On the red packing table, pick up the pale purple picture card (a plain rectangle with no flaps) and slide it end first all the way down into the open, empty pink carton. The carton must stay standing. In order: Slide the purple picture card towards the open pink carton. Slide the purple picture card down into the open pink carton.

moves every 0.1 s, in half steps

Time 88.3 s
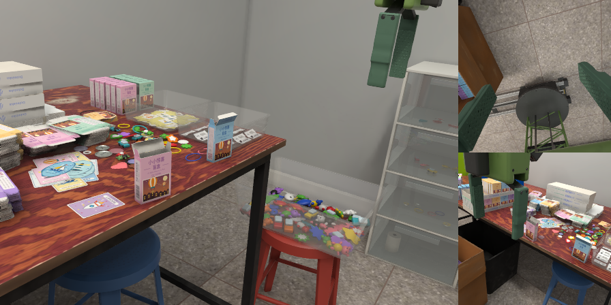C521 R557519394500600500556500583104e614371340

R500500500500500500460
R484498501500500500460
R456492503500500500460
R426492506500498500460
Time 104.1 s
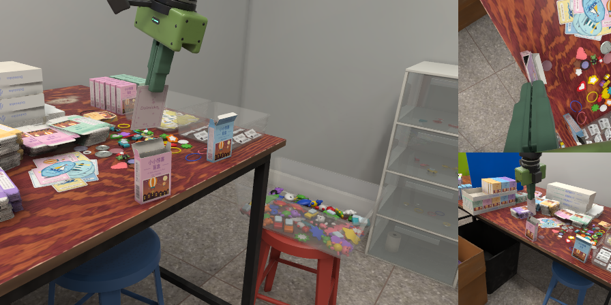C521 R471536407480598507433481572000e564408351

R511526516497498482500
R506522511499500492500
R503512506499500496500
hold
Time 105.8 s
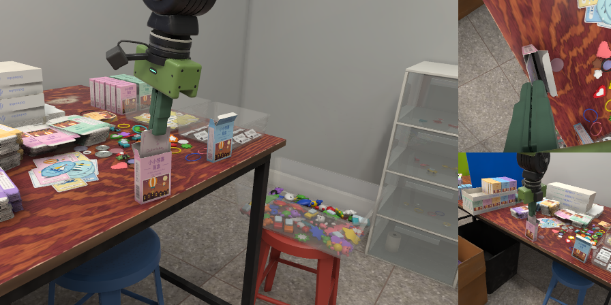C521 R472554409486599506431486571000e556421357

R498540502
R498530500
R498520500
R500510500
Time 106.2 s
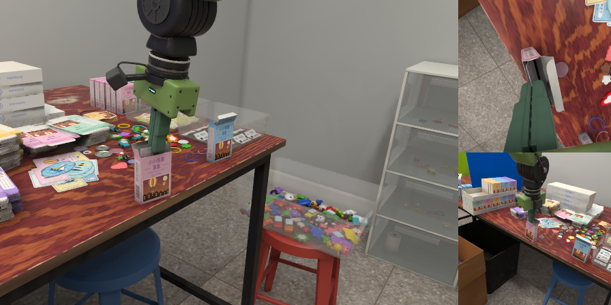C521 R471562409486599506431486571000e554425358

hold
hold
hold
R498500500500500500510
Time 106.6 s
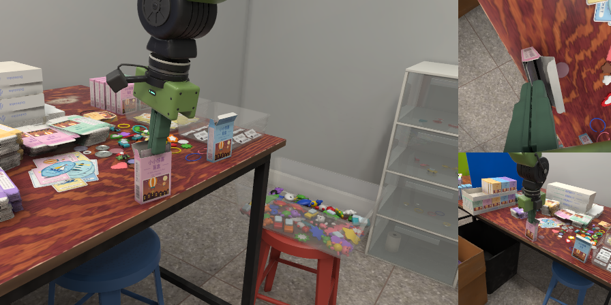C521 R471562409486599506431486571000e554425358

R498500500500500500507
R500500500
hold
R500496500
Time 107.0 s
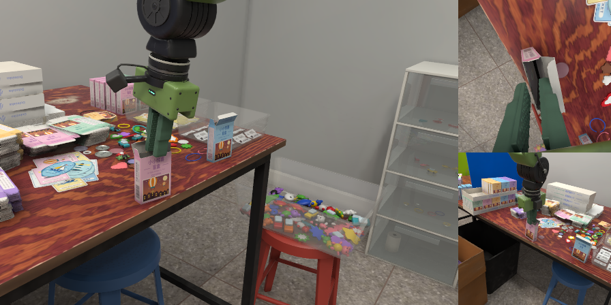C521 R471562409486599506431486571013e554425358

R502484498
R504466497500500500537
R505444495
R507430493
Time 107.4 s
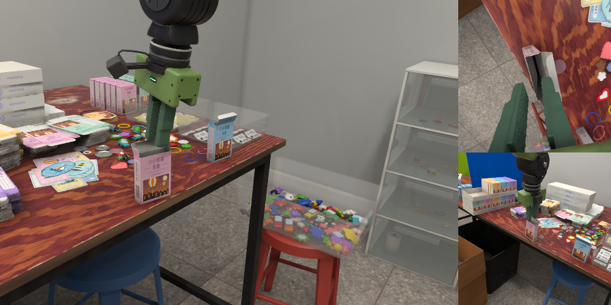C521 R472556409486599506431486571024e556421357

R507422493
R507422493
R503436495
R503450495
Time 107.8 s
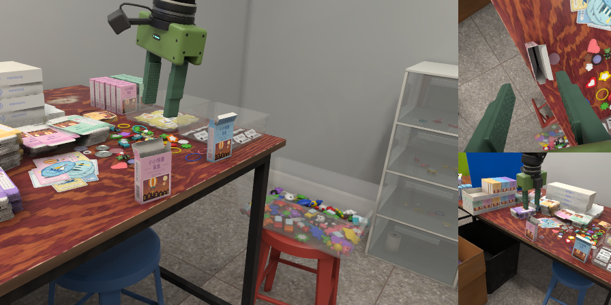C521 R473540407486599506431486571050e562412353

R502474498
R500490500
hold
hold
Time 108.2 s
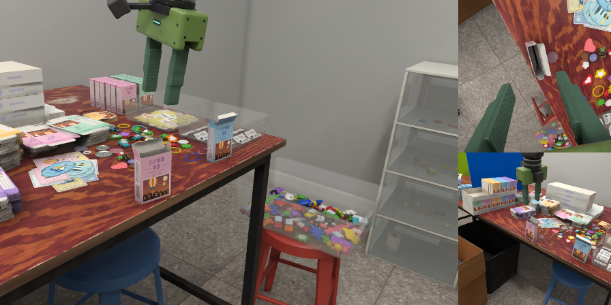C521 R473536407486599506431486571050e563410352

hold
hold
hold
hold
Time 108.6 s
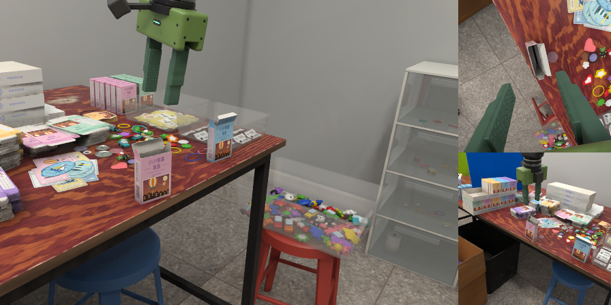C521 R473536407486599506431486571050e563410352

hold
hold
hold
hold
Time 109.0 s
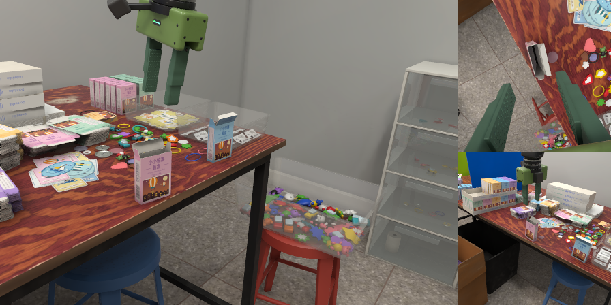C521 R473536407486599506431486571050e563410352

done
